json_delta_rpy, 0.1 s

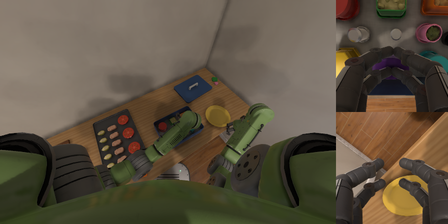R 344 -420 123, 1 0 -100, 27 96 0, 22, tips 18 -19 147, 18 19 147, -18 19 146, -18 -19 146. L 367 -90 92, 16 8 -98, 48 -87 1, 0, tips 18 8 146, 18 -5 146, -18 -6 145, -18 6 145. Base. Head 0 60. Camera 94 -1 820, 50 0 -87, 0 -100 0

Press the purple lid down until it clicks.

{"right": {"position": {"x": 0.8, "y": -0.4, "z": -0.5}}, "left": {"position": {"x": 5.1, "y": 12.3, "z": 10.1}, "rotation": {"roll": 0.1, "pitch": 0.5, "yaw": 2.4}, "grip": 0.06, "thumb": {"thumb_x": 0.0, "thumb_y": 1.2, "thumb_z": 0.4}, "index": {"index_x": 0.0, "index_y": -2.0, "index_z": 0.4}, "middle": {"middle_x": 0.0, "middle_y": -1.6, "middle_z": 0.6}, "ring": {"ring_x": 0.0, "ring_y": 2.2, "ring_z": 0.8}}, "base": {"forward": 0.3, "left": -0.2, "turn_left": 0.0}}
